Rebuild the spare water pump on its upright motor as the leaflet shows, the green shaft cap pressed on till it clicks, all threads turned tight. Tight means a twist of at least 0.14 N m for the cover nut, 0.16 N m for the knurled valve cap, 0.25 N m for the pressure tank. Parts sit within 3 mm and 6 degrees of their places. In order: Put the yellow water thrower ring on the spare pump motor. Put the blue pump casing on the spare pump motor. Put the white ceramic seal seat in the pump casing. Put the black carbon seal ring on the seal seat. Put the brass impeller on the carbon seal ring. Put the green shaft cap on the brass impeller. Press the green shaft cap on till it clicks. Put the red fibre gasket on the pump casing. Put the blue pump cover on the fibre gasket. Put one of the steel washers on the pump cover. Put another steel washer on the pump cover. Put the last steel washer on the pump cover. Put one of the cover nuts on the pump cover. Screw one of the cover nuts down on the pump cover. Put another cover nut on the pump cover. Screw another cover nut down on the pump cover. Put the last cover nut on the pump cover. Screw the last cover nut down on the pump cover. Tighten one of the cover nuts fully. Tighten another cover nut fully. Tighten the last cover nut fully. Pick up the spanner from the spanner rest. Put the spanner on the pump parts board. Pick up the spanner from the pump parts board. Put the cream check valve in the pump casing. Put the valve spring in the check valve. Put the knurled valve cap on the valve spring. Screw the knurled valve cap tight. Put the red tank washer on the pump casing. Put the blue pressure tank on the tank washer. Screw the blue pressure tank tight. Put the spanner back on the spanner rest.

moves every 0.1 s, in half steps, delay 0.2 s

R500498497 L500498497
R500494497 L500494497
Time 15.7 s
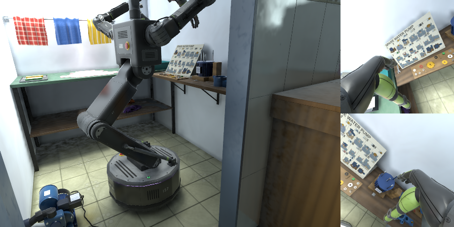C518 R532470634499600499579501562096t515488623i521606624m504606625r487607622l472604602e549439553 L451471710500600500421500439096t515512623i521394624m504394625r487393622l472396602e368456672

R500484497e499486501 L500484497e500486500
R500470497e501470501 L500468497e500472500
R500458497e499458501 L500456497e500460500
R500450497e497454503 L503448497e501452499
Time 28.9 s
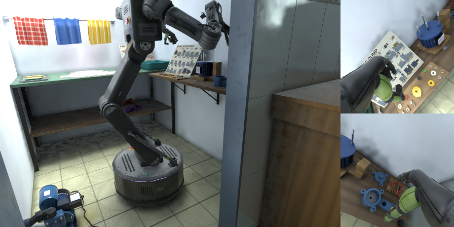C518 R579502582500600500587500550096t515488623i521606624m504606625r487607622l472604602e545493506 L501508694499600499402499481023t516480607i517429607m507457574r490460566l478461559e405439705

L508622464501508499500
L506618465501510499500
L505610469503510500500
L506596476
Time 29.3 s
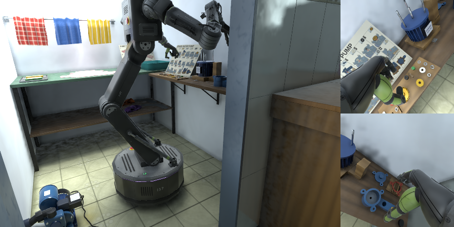C518 R579502582500600500587500550096t515488623i521606624m504606625r487607622l472604602e545493506 L503534686500600499401500487026t516482607i516425608m507456575r490460566l478461560e415453711

L502580485501502499500
L499562493501502499500
L499548499
L500528500
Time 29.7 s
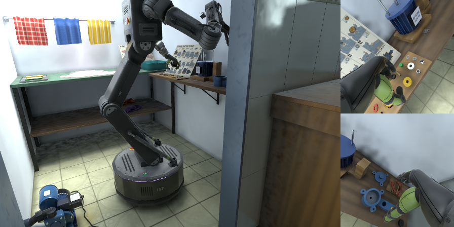C518 R579502582500600500587500550096t515488623i521606624m504606625r487607622l472604602e545493506 L504553683500600500400500490026t516482606i516425608m507456575r490460566l478461560e420465711

L499510499
hold
hold
hold
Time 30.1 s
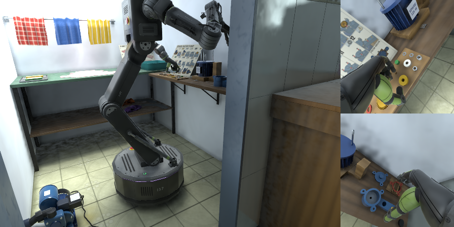C518 R579502582500600500587500550096t515488623i521606624m504606625r487607622l472604602e545493506 L504556683500600500400500491026t516482606i516425608m507456575r490460566l478461560e421468711

hold
hold
L500496497
hold
L499496499
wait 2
L500508497
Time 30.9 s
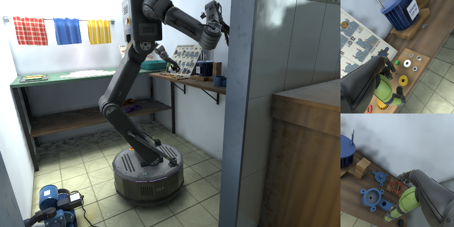C518 R579502582500600500587500550096t515488623i521606624m504606625r487607622l472604602e545493506 L504556683500600500400500491026t516482606i516425608m507456575r490460566l478461560e421468711

L500522497
L500528497
L499526499
L499520499
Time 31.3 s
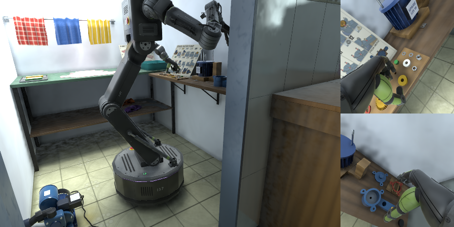C518 R579502582500600500587500550096t515488623i521606624m504606625r487607622l472604602e545493506 L504559683500600500400500491026t516482606i516425608m507456575r490460566l478461560e422471711

L499514499
L500512497
L499512499
L499508499
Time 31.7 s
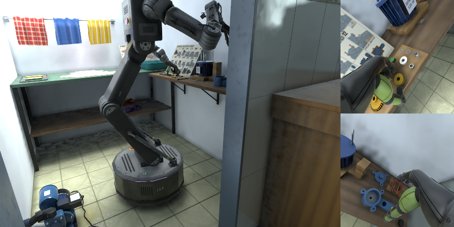C518 R579502582500600500587500550096t515488623i521606624m504606625r487607622l472604602e545493506 L504564683500600500400500491026t516482606i516425608m507456575r490460566l478461560e423474710

L499502499
hold
hold
Li500499501
L497498497t501495500i501504501
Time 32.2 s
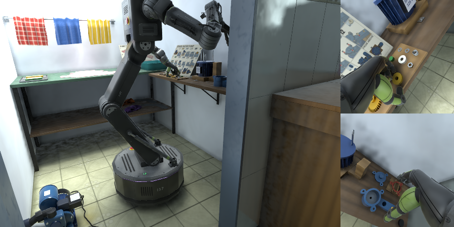C518 R579502582500600500587500550096t515488623i521606624m504606625r487607622l472604602e545493506 L504565683500600500400500490026t516482606i516425607m507456575r490460566l478461560e423474710

hold
Li501505500
Li500505500
Lt500499500i500505500
Lt500499500i500505500
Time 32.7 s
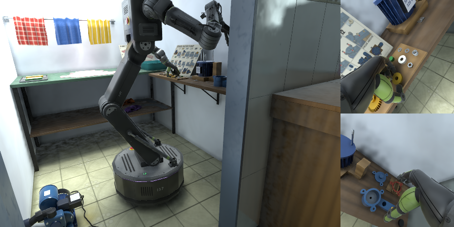C518 R579502582500600500587500550096t515488623i521606624m504606625r487607622l472604602e545493506 L504565683500600500400500490019t517477606i517430607m507456575r490460566l478461560e423474710

Lt500497500i500505500
Lt500499500i500500501
Lt500498499i500501499m500500498r500500499l501500499
Lm500500497r500500497l501500497
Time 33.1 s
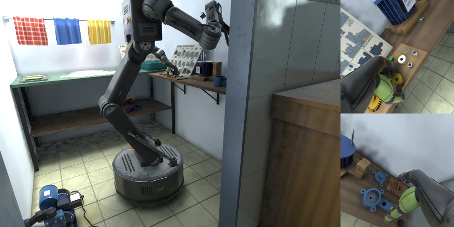C518 R579502582500600500587500550096t515488623i521606624m504606625r487607622l472604602e545493506 L504565683500600500400500490016t517476607i517434608m507456575r490460566l478461560e423474710

Lt500497499i500503499m500500497
Lm500500497r500500497
Lm500500497r500499498l500499498
hold
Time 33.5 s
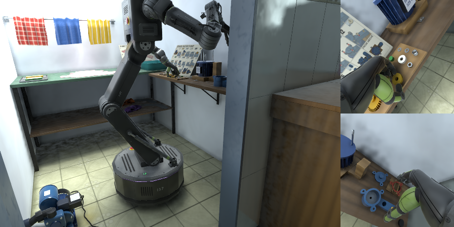C518 R579502582500600500587500550096t515488623i521606624m504606625r487607622l472604602e545493506 L504565683500600500400500490015t517475606i517434607m507456571r490460563l479461557e423474710

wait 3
L499500499
hold
hold
L499490499
L499478499
L501460499
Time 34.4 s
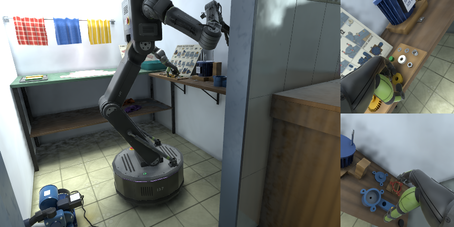C518 R579502582500600500587500550096t515488623i521606624m504606625r487607622l472604602e545493506 L504565683500600500400500490015t517475607i517433608m507456569r490459562l479460556e423474710

L503446500
L517430501500496500500
L534418505500490500500
L549402507500486500500
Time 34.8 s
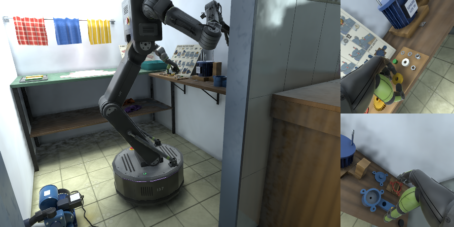C518 R579502582500600500587500550096t515488623i521606624m504606625r487607622l472604602e545493506 L505556683500600500400500490015t517475607i517433608m507456569r490459562l479460556e422468711

L560390508500484500500
L571386498500482500500
L577390487500482500500
L584400468500482500500e599538503
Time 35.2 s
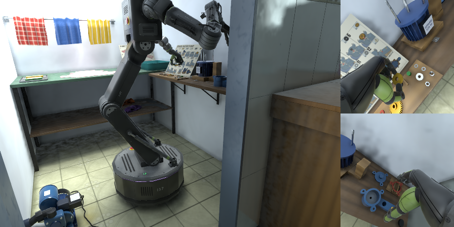C518 R579502582500600500587500550096t515488623i521606624m504606625r487607622l472604602e545493506 L516535685500600500402500479015t517475607i517433608m507456569r490459562l479460556e427467713

L589410453500480500500e628538496
L591422437500480500500e647540481
L592430429500480500500e655532466
L589440426501482501500e653516455
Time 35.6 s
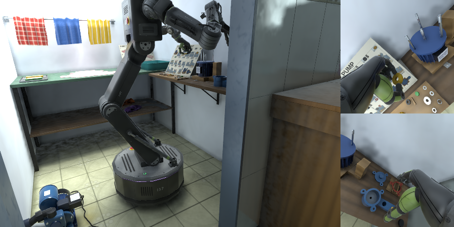C518 R579502582500600500587500550096t515488623i521606624m504606625r487607622l472604602e545493506 L535515678500600500406500466015t517475607i517433608m507456569r490459562l479460556e451475711

L585450430503482500500
L578474441501486499500
L574500450500490500500
L560522462500494500500
